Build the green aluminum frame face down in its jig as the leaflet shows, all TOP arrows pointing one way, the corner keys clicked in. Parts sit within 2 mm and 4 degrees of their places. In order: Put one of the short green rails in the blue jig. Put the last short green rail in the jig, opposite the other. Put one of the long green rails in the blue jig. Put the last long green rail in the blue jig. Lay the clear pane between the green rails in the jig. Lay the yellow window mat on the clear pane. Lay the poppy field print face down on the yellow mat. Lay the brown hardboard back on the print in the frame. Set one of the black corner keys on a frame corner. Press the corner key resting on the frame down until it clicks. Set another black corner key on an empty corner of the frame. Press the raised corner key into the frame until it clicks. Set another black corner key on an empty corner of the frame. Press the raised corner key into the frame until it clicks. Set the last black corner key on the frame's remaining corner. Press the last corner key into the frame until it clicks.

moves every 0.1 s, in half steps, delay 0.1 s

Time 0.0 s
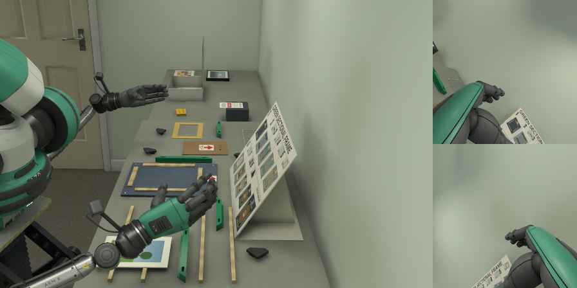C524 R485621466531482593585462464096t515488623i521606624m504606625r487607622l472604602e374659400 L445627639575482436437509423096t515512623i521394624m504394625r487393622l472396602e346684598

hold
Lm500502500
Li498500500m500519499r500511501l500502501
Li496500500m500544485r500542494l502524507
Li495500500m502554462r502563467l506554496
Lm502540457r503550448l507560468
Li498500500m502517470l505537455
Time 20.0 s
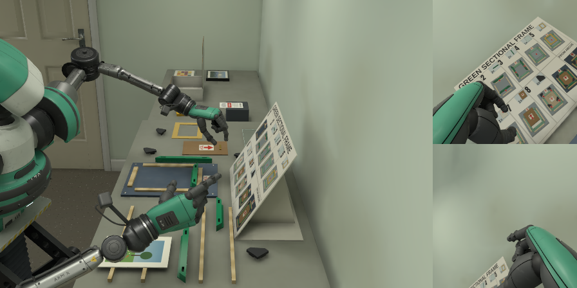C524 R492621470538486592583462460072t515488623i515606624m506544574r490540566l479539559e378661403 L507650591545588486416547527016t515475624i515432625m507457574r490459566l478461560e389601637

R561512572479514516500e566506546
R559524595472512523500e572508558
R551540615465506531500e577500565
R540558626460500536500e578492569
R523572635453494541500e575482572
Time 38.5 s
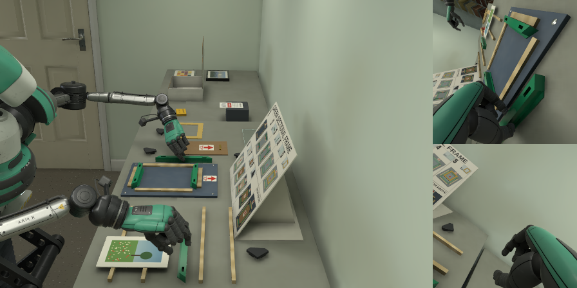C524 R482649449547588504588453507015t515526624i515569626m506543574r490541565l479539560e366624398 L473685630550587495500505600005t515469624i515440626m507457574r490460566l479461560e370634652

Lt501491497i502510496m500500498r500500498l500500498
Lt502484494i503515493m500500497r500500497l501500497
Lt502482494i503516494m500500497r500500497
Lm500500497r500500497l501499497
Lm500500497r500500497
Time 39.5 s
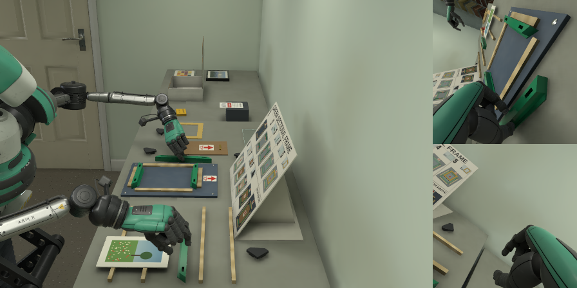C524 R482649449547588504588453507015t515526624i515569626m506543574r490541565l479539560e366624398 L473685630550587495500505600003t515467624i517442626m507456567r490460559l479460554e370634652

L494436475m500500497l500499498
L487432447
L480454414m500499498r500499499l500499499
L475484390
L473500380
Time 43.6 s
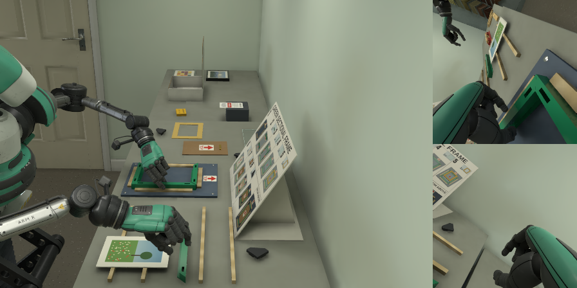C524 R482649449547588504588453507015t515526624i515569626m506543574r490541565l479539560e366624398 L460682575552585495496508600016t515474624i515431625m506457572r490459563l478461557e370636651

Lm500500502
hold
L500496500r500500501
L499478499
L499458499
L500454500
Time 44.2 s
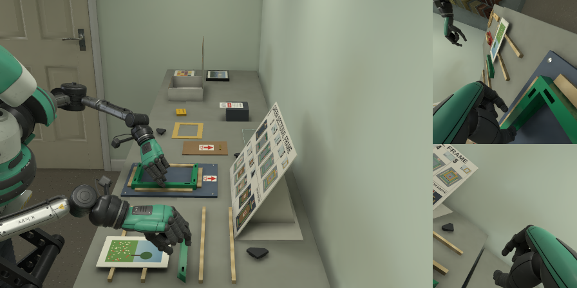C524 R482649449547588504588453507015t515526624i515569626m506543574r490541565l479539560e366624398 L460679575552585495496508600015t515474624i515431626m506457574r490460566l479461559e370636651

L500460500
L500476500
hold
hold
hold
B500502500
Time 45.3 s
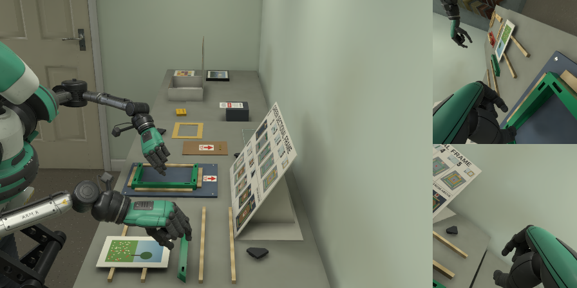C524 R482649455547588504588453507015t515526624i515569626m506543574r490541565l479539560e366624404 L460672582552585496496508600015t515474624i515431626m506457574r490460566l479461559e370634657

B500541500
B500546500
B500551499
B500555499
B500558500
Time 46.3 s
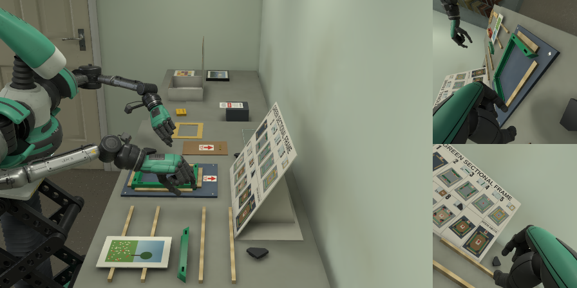C524 R482649513547588504588453507015t515526624i515569626m506543574r490541565l479539560e366624459 L461673640552585495496508600015t515474624i515431626m506457574r490460566l479461559e370634713

B499559500
B500555499
B500551499
B500547500
B500542500
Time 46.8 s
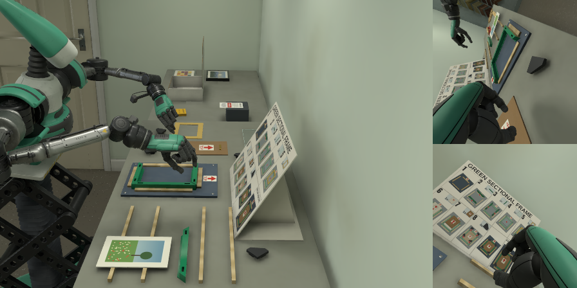C524 R482649544547588503588453507015t515526624i515569626m506543574r490541565l479539560e366624490 L461673670552585495496508600015t515474624i515431626m506457574r490460566l479461559e370634744

B500536500
B500530500
B500523500
B500515500
B500508500
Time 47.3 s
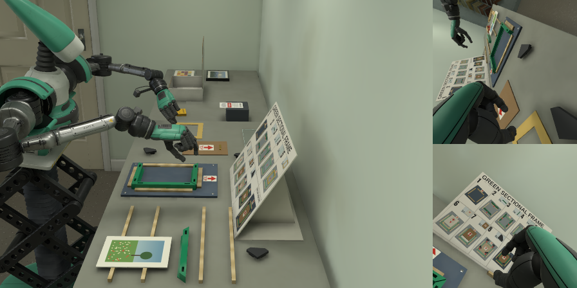C524 R482649561547588503588453507015t515526624i515569626m506543574r490541565l479539560e366624509 L461673687552585495496508600015t515474624i515431626m506457574r490460566l479461559e371634762

L500498494
hold
hold
hold
hold
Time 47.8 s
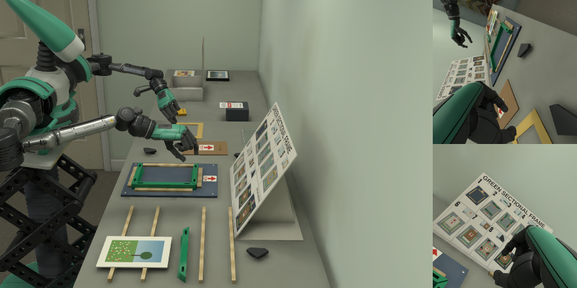C524 R482649561547588504588453507015t515526624i515569626m506543574r490541565l479539560e366624511 L461672687552585495496508600015t515474624i515431626m506457574r490460566l479461559e371634764

R500506480494502503500t500497500i500502499 L506494508496490504500
R499516455489504509500 L515486517493478507500
R500526428485506513500t500497500i500502500 L523476525489466512500
R499532408479508516500 L529470530483458515500
R499536397476510519500 L533468537479452513500
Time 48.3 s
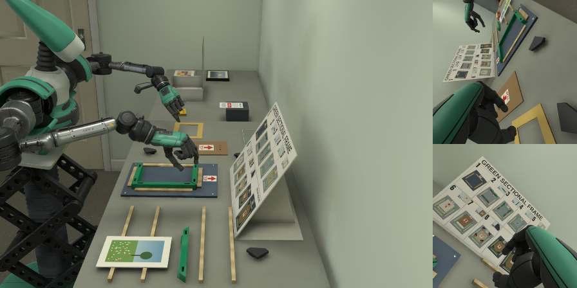C524 R482654549541591494591460508019t515523624i515571625m506543574r490541565l479539560e365624511 L464669692547588498477514596015t515474624i515431626m506457574r490460566l479461559e370633765

R499538388474510519500 L535468542478448512500
R499540385472510520500 L535466542476446510500
R499540385474510522500 L535466542473446508500
R500540387474510522500 L534466543472448504500
R500540390474510519500 L534468543473448502500
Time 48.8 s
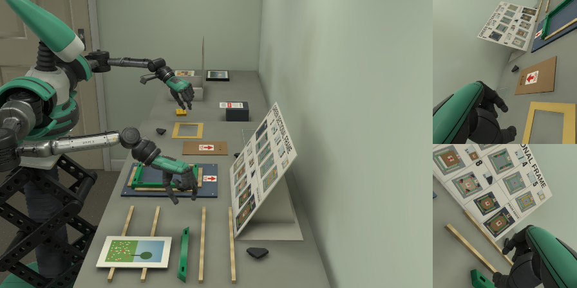C524 R481665518521592468598480507020t515522624i515571625m506543574r490541565l479539560e364624511 L473660703538592498434529569015t515474624i515431626m506457574r490460566l479461559e369630765

R499538400475510518500 L532468542473446499500
R499534414479510516500 L531468540474446495500
R501530443485506510500 L529470536477452492500
R501528470490502504500 L525474532480458492500
R500516489 L518482525484468493500
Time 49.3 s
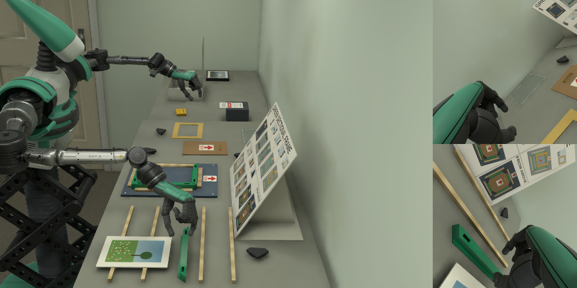C524 R481674495506587451600495502020t515522624i515571625m506543574r490541565l479539560e370626512 L482652714543590495413543523015t515474624i515431626m506457574r490460566l479461559e367629766

L510488515491478495500
L504492507496488496500
L501496501499496499500
hold
hold
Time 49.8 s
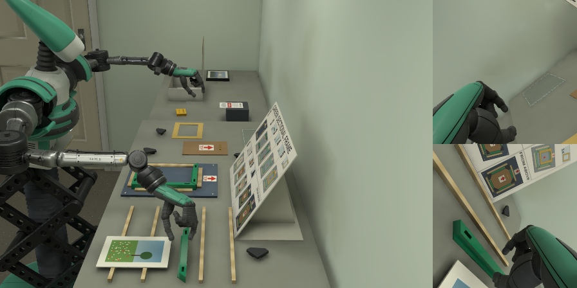C524 R481676494506586450600495502020t515522624i515571625m506543574r490541565l479539560e370626512 L484649717547588495412547508015t515474624i515431626m506457574r490460566l479461559e368630766

R504514498 L500500500
R507530498
R507534498e511500503
R504530498
R503524500
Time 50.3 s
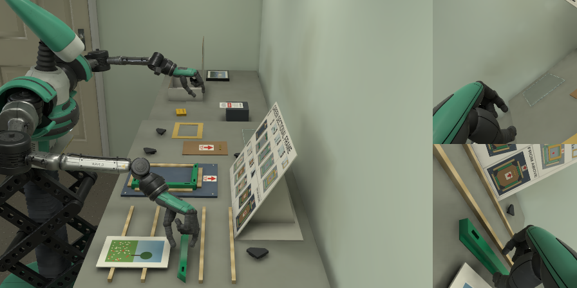C524 R483682494506586450600494502020t515522624i515571625m506543574r490541565l479539560e372627512 L484649717547588496412547508015t515474624i515431626m506457574r490460566l479461559e368630765

R499524501
R500512500
hold
hold
Rt500503500i500497500
Rt500505500i500495500
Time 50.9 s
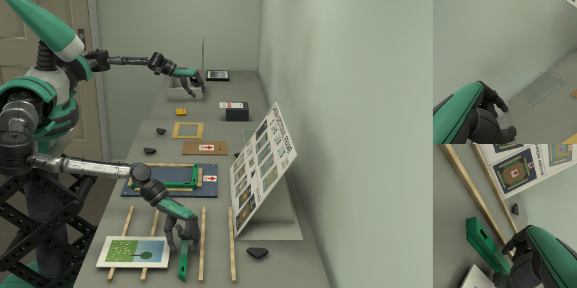C524 R483685494506586450600495502020t515522624i515571625m506543574r490541565l479539560e373627513 L484649717547588496412547508015t515474624i515431626m506457574r490460566l479461559e368630765

Ri500495500
Rt500504500i500495500
Rt500504500i500495500
Ri500495500
Rt500504500i500494500
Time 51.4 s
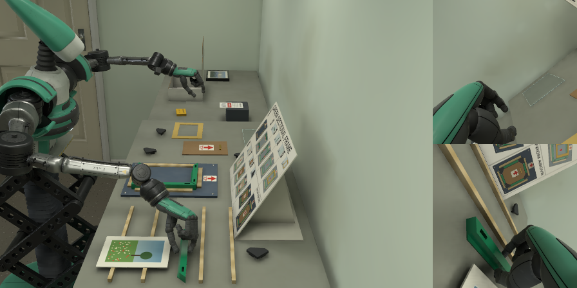C524 R483685494506586450600495502009t515529624i516564626m506543574r490541565l479539560e373627513 L484649717547588496412547508015t515474624i515431626m506457574r490460566l479461559e368630765

Rt500504500i500494500
Ri501494500
Ri501496499
Rt501509497i502490496m500500498r500500499l500501498
Rt501516495i502485494m500500497r500500497l501500497
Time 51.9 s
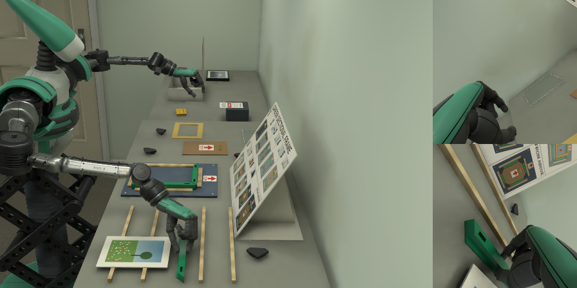C524 R483685494506586450600494502005t515531625i516559626m506543574r490541565l478539560e373627513 L484649717547588496412547508015t515474624i515431626m506457574r490460566l479461559e368630765

Rt502517494i503484494m500500497l501501497
Rt502518494i503484494m500500497r500500497l501501497
Rm500500497r500500497
Rt502516495m500500497l500500498
Rm500500497r500500497l500500498
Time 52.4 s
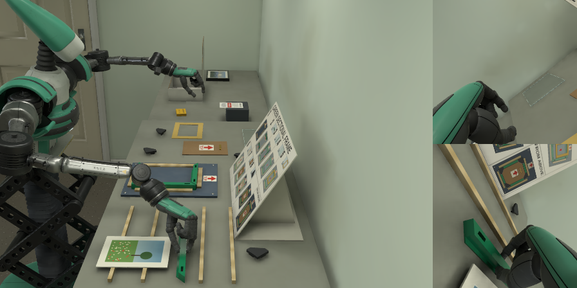C524 R483685494506586450600494502003t515533624i517558626m506543569r490541560l479540555e373627513 L484649717547588496412547508015t515474624i515431626m506457574r490460566l479461559e368630765

R500496500
R499478501i502483493m500500497r500501497l500501498
R499454504500498500500
R495436526500492500500m500500497l500501498
R489432553500482500500m500501498r500501499
R481456584501470501500
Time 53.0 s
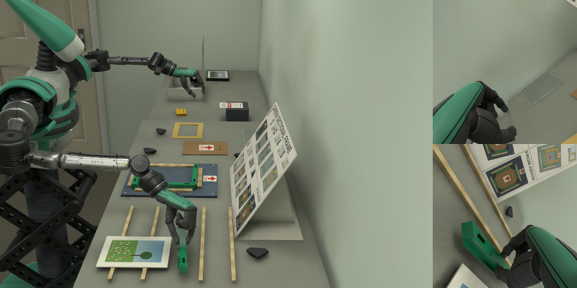C524 R482677496507586450600494505003t515533624i518558625m506544565r490541557l478541552e371626512 L484649717547588496412547508015t515474624i515431626m506457574r490460566l479461559e368630765

R477482608501460501500
R477498619500456500500t503517495m500501499r499501499
R476500621500456500500
R476502621501454501500
R476502621501454501500
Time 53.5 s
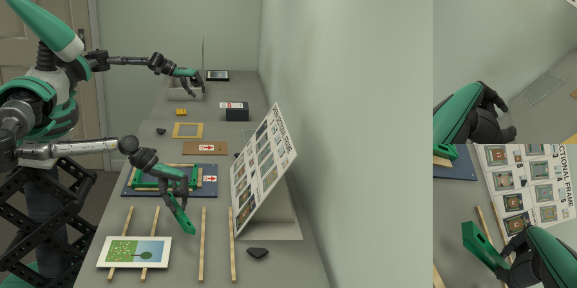C524 R476671527526586456590495542004t516533624i518558625m506545563r490543556l478541551e362625510 L484649717547588496412547508015t515474624i515431626m506457574r490460566l479461559e368630765

R476500621501456501500
R475500622503456500500
R476502621503454500500
R476500621500454500500
R476500621500456500500
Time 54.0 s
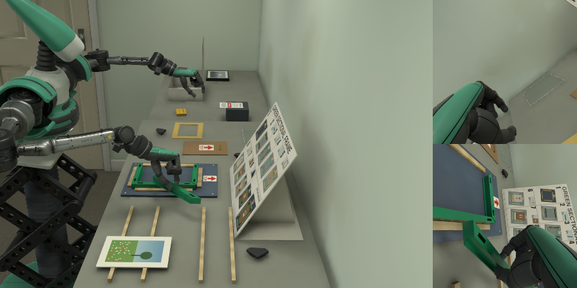C524 R470671560541586471565495576004t516533624i518558625m506545563r489543556l478541551e365625511 L484649717547588496412547508015t515474624i515431626m506457574r490460566l479461559e368630765

R477500619501456501500t504517494i501484494e541500506
R477500619501456501500e548498510
R479498618501456499500e553500514
R477500619501456501500e561504520
R479498615501456501500e567502525
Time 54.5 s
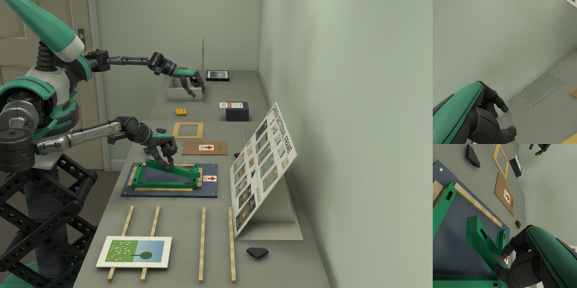C524 R464671590549586487533495594004t518533624i518558626m506545563r489543556l478541551e375626513 L484649717547588496412547508015t515474624i515431626m506457574r490460566l479461559e368630766

R480502605500460500500
R484506590501466499500
R490516554503478500500
R495526523
R497520506500498500500
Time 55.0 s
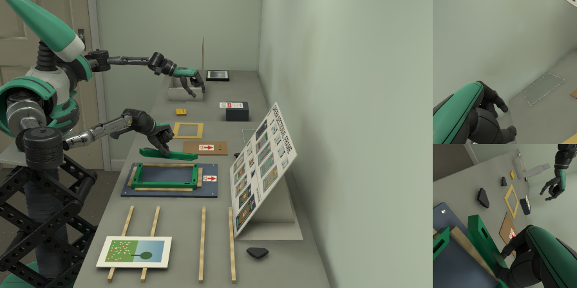C524 R459673615550586504501495600003t518533624i518559626m506545563r489543556l478541551e390627520 L484650717547588496412547508015t515474624i515431626m506457574r490460566l479461559e368630765

hold
Rt500516494i501483493
hold
hold
R501500496500496497500
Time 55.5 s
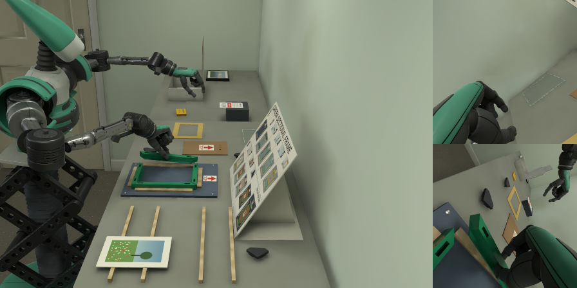C524 R459676616550586505500495600004t518533624i516558625m506545563r489543556l478541551e391628520 L484649717547588496412547508015t515474624i515431626m506457574r490460566l479461559e368630765

R501502493498492493500
R500504492498492493500
R498510493498492493500
R500516494
R500520497
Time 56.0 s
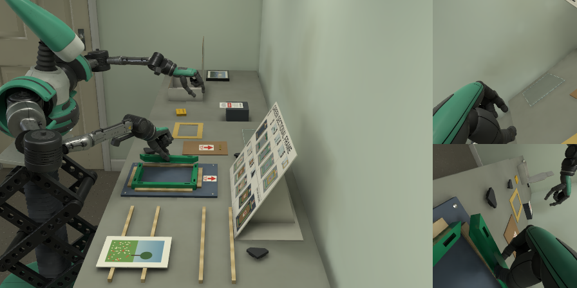C524 R459677615554584507494496600004t518533624i516558625m506545563r489543556l478541551e389629519 L484649717547588496412547508015t515474624i515431626m506457574r490460566l479461559e368630766

R500516494
R498508490
R498506490
R500508494
R501510499
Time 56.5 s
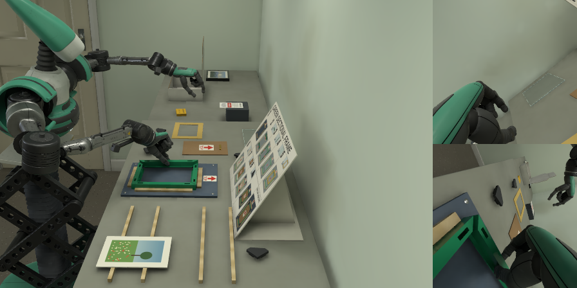C524 R459681613554584507493496600004t517533624i516558625m506545563r489543556l478541551e387630519 L484649717547588496412547508015t515474624i515431626m506457574r490460566l479461559e368630766

R501510501
Rt500517495
hold
hold
hold
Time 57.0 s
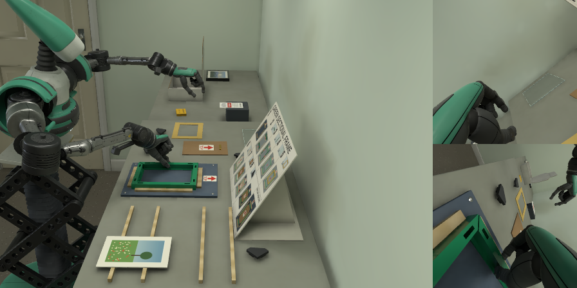C524 R459683613554584507493496600004t516532624i516558625m506545563r489543556l478541551e388630519 L484649717547588496412547508015t515474624i515431626m506457574r490460566l479461559e368630765

Rt500513496i502488496
Rt500504499i501496499
Rt500499500i500501500
Rt500499500i500501500
Rt500498500i499501500
Rt500498500i499502500
Rt500495500i499507500m500500502r500499501l500499501
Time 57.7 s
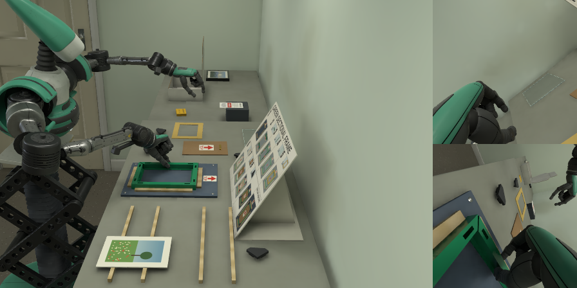C524 R459683613554584507493496600008t516530625i515560626m506545563r489543556l478541551e388630519 L484649717547588496412547508015t515474624i515431626m506457574r490460566l479461559e368630766

Rt499494500i499508500m500501504r500499502l501498503
Rt499497500i500506500m500499505r500498506l501498505
Rm500498507r500499504l501499503
Rl500500502
Rm500501503r500499503l500500502
